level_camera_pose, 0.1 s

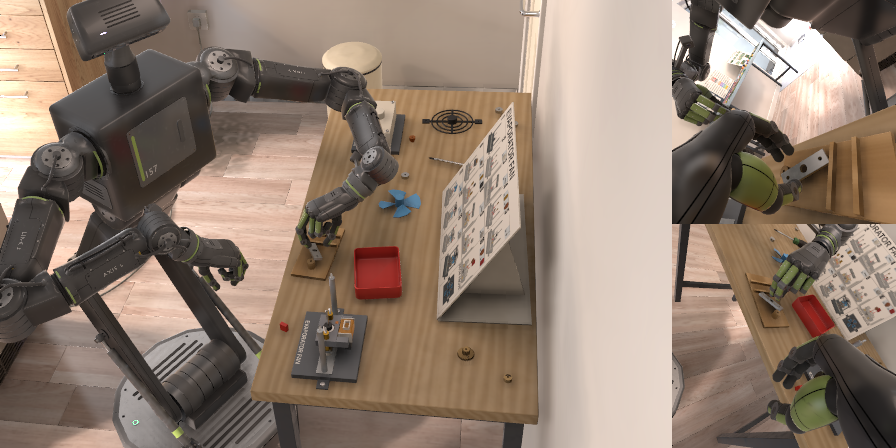R -311 1222 1254, 0 100 0, 87 0 49, 20, tips 15 29 125, 24 65 125, 6 64 125, -10 40 66, -21 39 60. L -128 1281 1427, -22 94 -26, 94 28 21, 28, tips 15 -26 124, 24 -69 125, 6 -69 125, -10 -40 66, -21 -39 59. Base. Camera 2193, -4 65 76, 100 7 0
R422805563500600500587500549020t500500500i500500500m500500500r500500500l500500500 L468820607478594474594528521028t500500500i500500500m500500500r500500500l500500500 B500500500

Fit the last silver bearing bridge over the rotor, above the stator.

R422805563500600500587500549021i500501500 L468820607477594474594529521024t500496499i500502499m500503499r500499499l500500499
